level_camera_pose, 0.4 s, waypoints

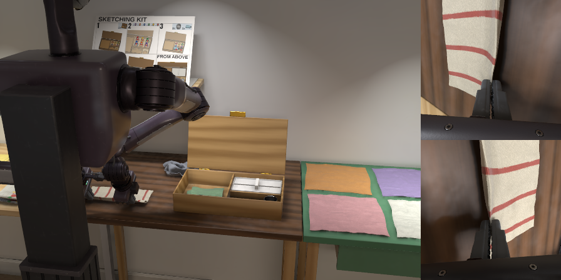R -293 789 1439, 9 82 57, 14 -57 81, 2. L -451 788 1468, 10 82 56, -14 57 -81, 2. Base. Camera 814, 0 36 93, 100 1 0
R427697610509582557514443581002 L387697617510582556486557419002 B500500500

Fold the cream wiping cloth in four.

R426697607510582556514443581020 L387697615510582556486557419020 B500499500
